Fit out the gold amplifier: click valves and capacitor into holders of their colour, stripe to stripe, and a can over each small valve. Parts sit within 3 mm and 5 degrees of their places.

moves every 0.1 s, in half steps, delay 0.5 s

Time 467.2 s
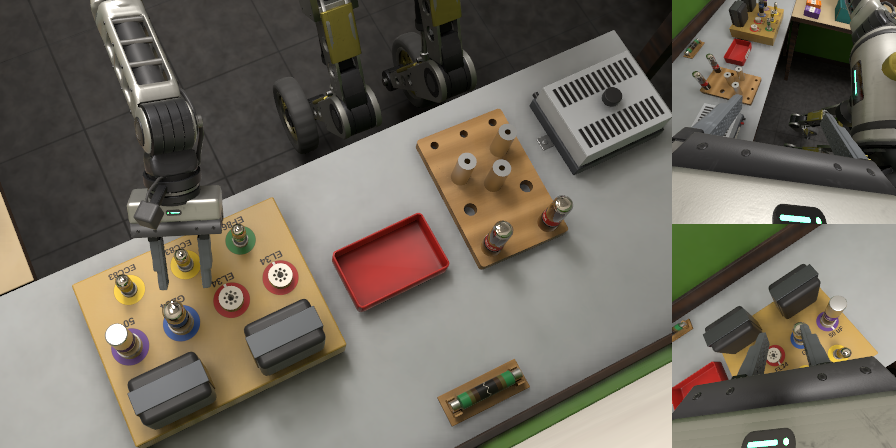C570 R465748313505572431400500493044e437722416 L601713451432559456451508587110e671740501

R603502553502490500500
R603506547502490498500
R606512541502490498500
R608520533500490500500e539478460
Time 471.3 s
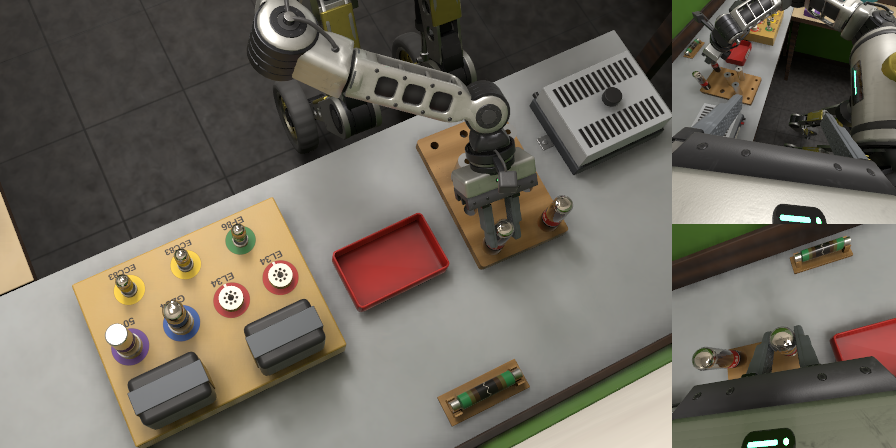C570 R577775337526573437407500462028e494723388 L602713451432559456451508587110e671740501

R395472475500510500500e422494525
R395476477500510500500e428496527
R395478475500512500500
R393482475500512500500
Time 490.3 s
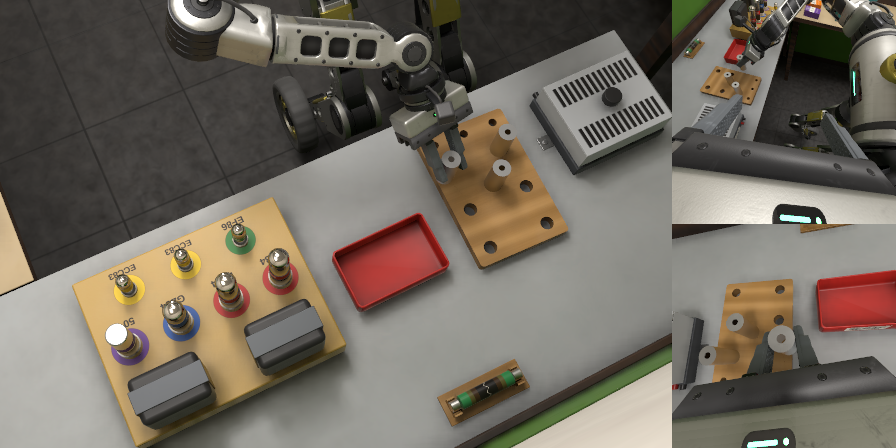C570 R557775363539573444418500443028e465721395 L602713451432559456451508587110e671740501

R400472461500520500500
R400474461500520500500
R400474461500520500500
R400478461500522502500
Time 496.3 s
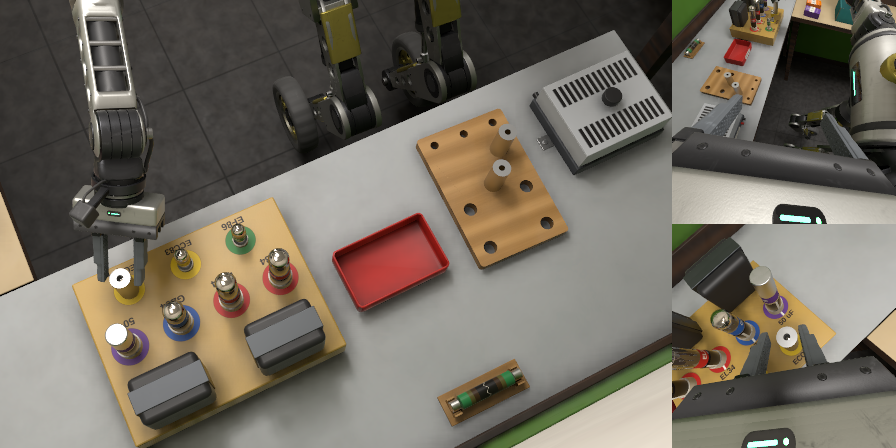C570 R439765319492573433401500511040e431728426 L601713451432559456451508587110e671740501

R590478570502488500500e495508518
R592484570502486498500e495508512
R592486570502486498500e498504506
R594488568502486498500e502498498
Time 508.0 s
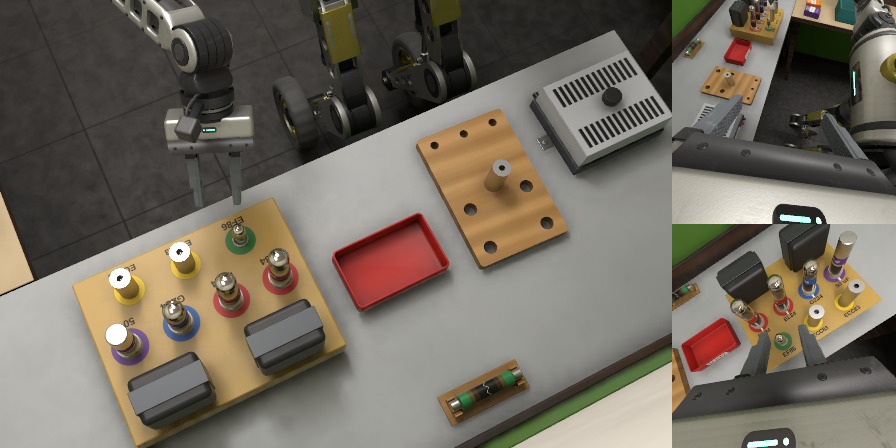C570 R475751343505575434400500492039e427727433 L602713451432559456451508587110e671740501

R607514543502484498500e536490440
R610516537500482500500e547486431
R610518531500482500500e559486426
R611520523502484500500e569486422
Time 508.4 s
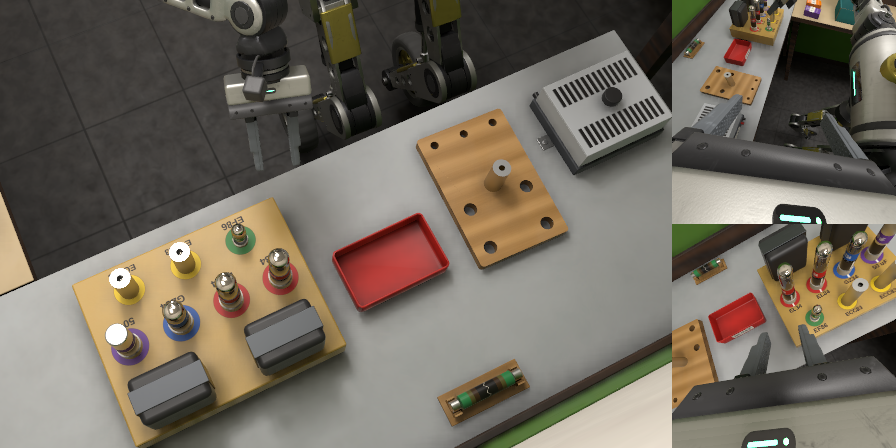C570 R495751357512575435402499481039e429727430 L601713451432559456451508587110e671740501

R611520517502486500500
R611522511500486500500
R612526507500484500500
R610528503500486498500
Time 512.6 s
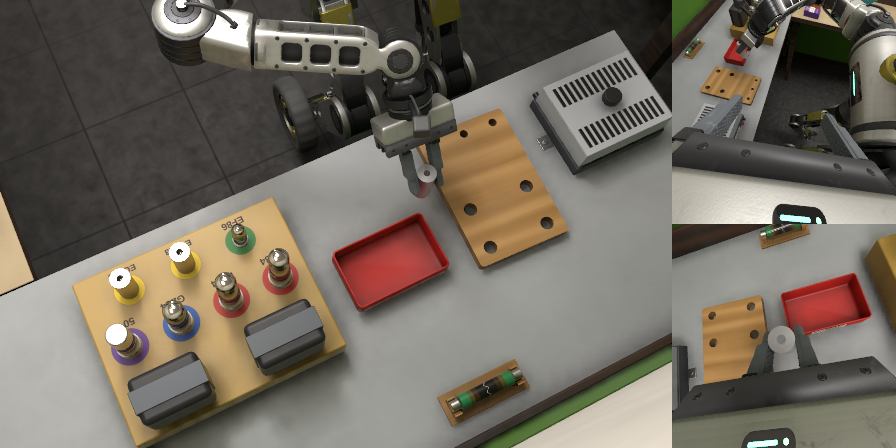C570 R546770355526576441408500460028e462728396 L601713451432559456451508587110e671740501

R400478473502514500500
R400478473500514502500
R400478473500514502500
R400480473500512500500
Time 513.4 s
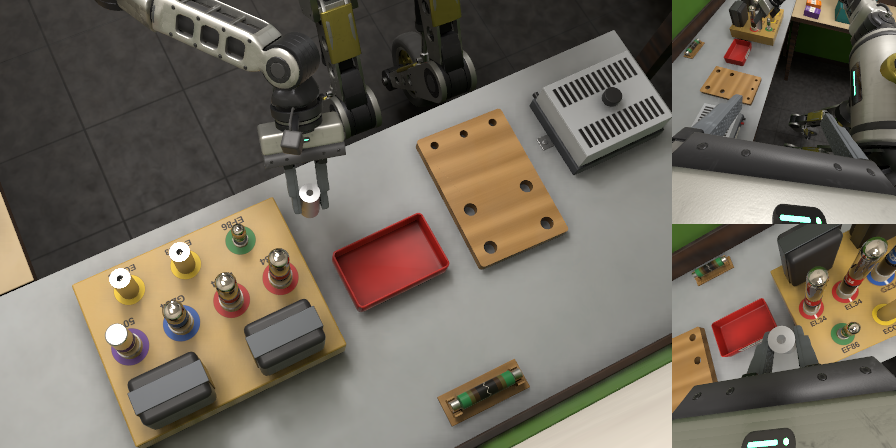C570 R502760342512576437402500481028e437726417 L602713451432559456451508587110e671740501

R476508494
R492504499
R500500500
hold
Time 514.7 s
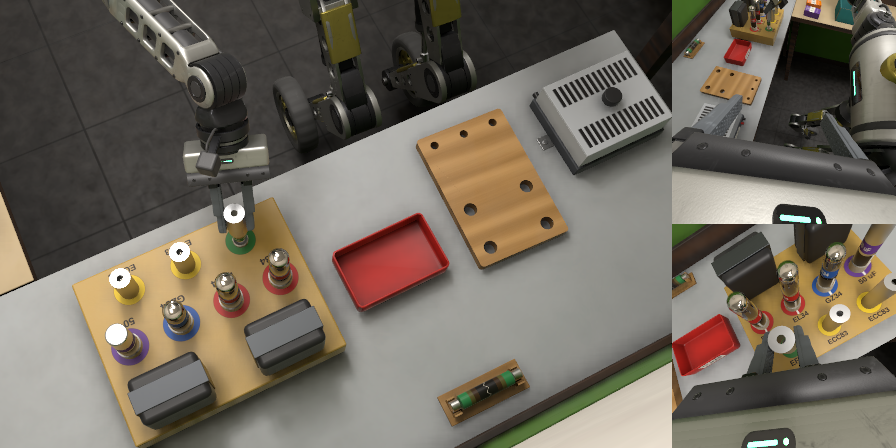C570 R478764336508577436401500488028e430727428 L602713451432559456451508587110e671740501

R500510500
hold
hold
R500512500
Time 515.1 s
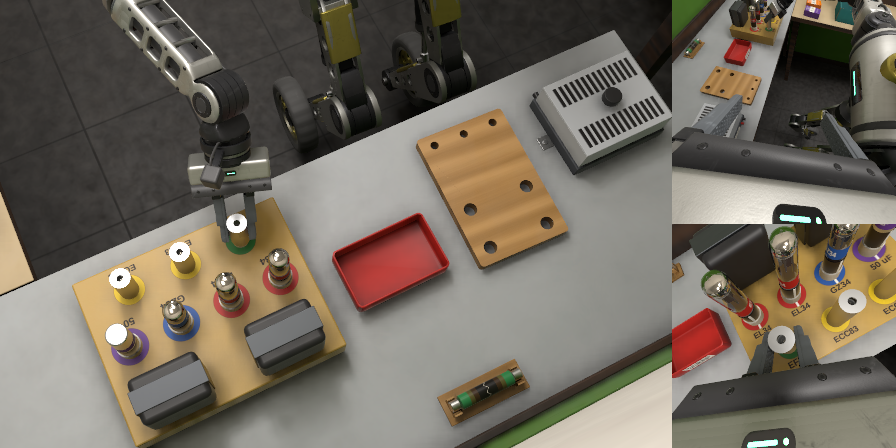C570 R478774336508576436401500488028e430728428 L602713451432559456451508587110e671740501

R500526500
R500538500
R500548500
R500550500
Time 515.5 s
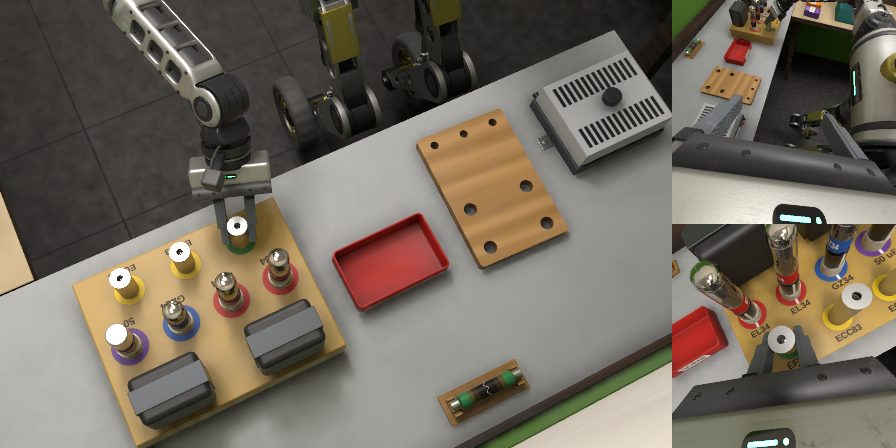C570 R478776336508576436401500488028e430728428 L602713451432559456451508587110e671740501

hold
R500534502
R500520502
R500506502
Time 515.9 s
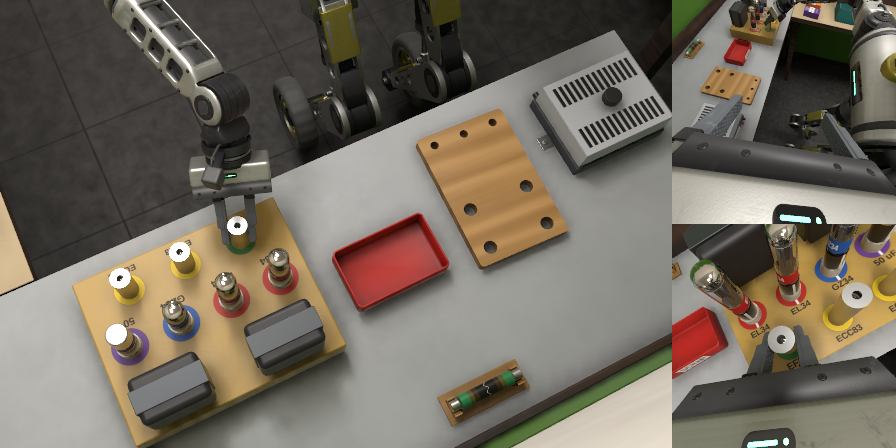C570 R478776336508575434401500488028e430728428 L602713452432559456451509587110e671740501

R500498502
R500494502
hold
hold
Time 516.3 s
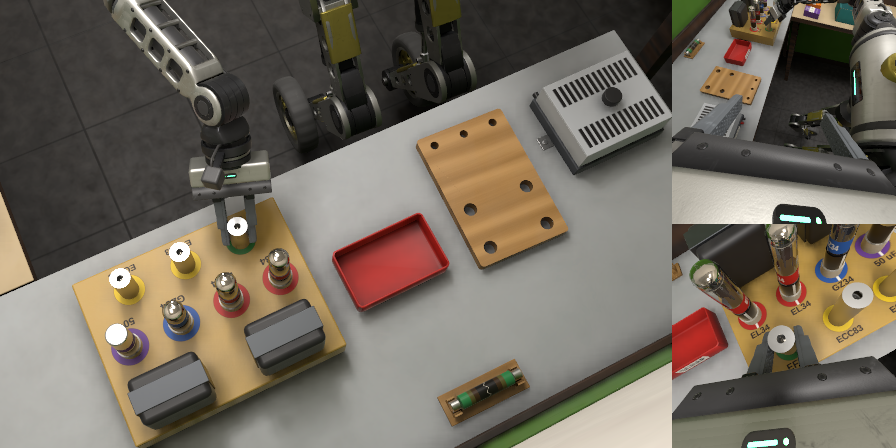C570 R478776336508574434401500487028e429728428 L602713452432559456451508587110e671740501

R502494500502502500512
hold
R500496502
hold
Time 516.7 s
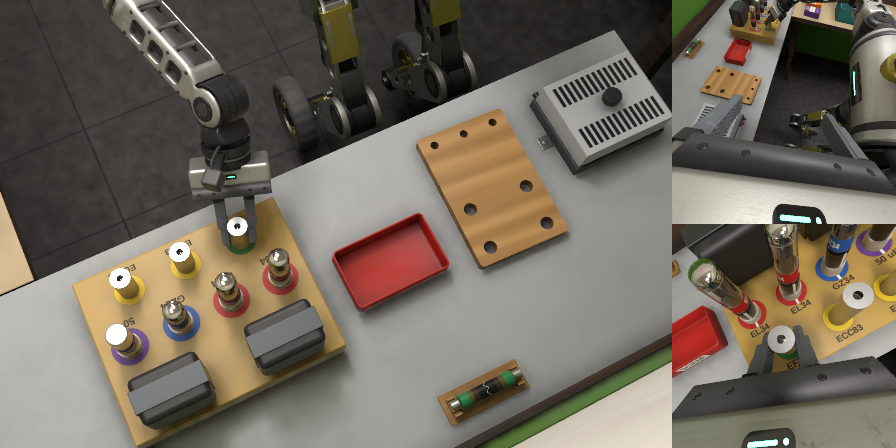C570 R478776336509576435401500487028e430728428 L602713451432559456451508587110e671740501

R497484508
R499450520
R496424536
R495416550
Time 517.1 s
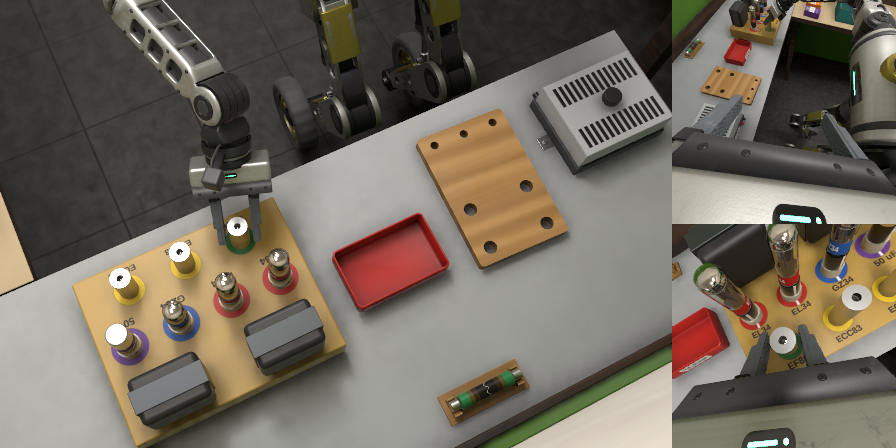C570 R479775336508576435401500488040e430728428 L602713452432559456451508587110e671740501

R494424560500500500530e483506539 Le500500502
R494438566
R492454564
R492468556
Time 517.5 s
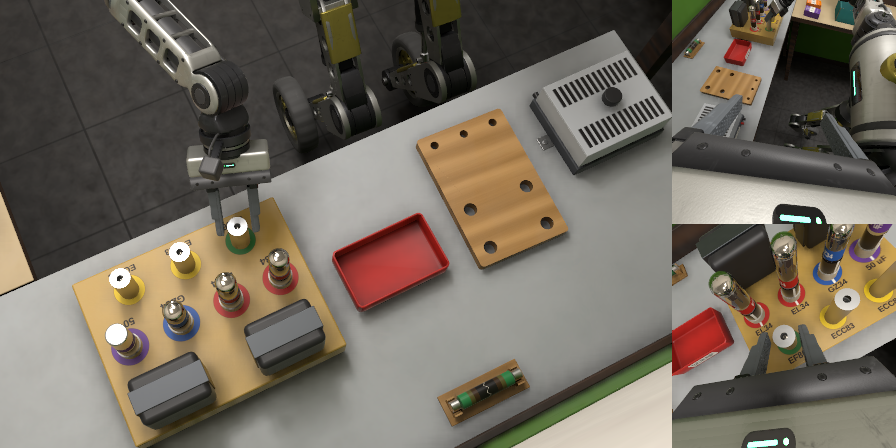C570 R478768339508576436401500488040e429728429 L602713451432559456451508587110e671740501

R495480538
R499492516
hold
hold
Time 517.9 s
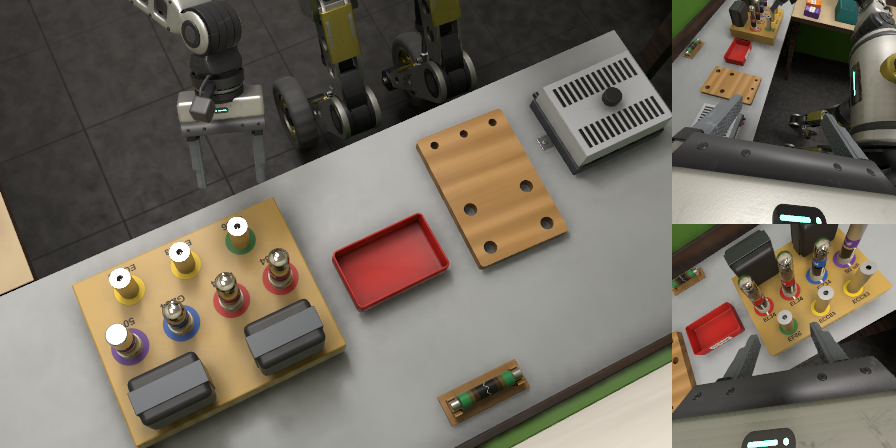C570 R477753352508576436401500488070e425728438 L602713451432559456451508587110e671740501

hold
hold
hold
hold
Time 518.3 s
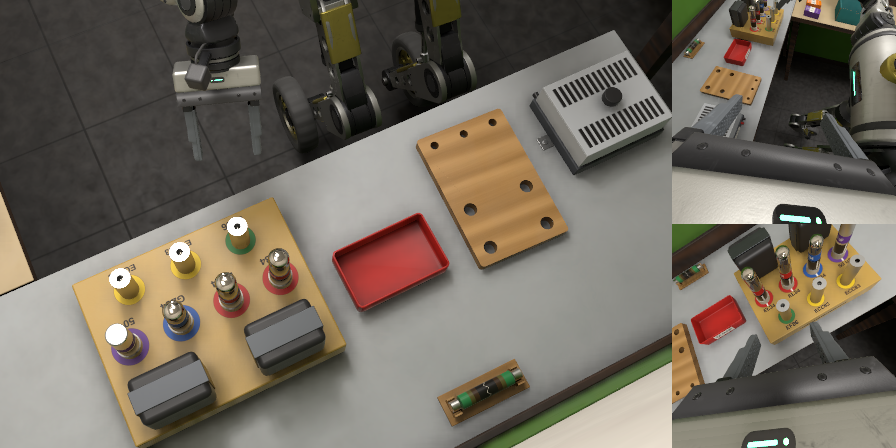C570 R476749358508576436401500488070e424729443 L602713451432559456451508587110e671739501

hold
hold
hold
hold
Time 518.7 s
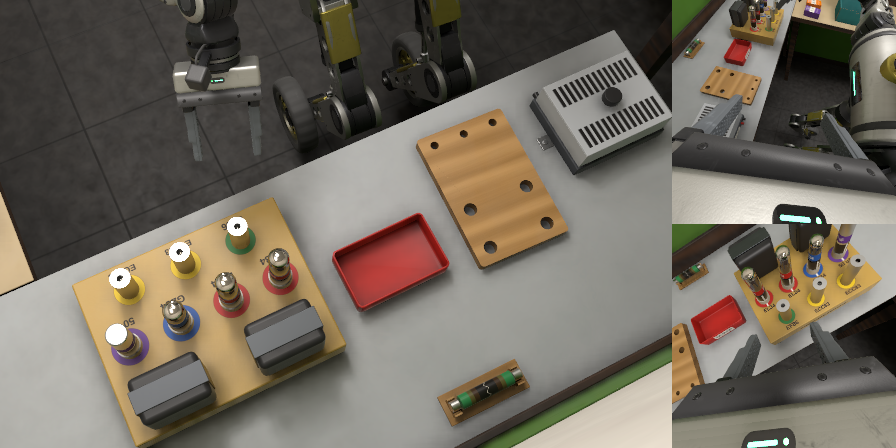C570 R476749358508576436401500488070e424729443 L602713451432559456451508587110e671739501

hold
hold
hold
hold
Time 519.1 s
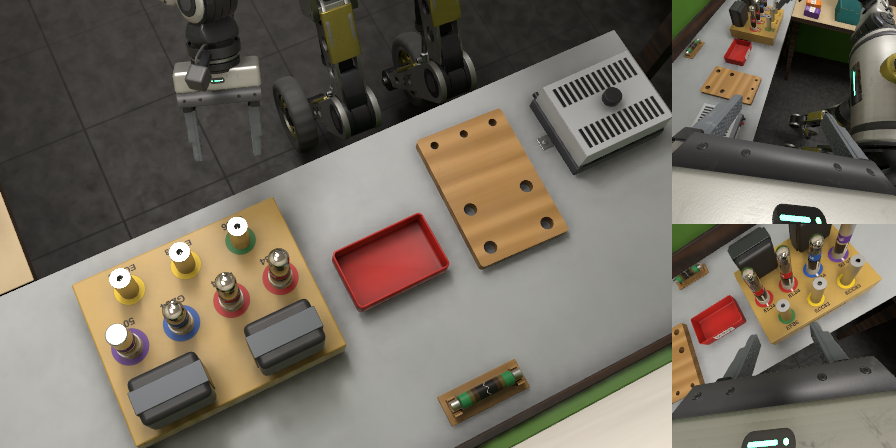C570 R476749358508576436401500488070e424729443 L602713451432559456451508587110e671739501

done
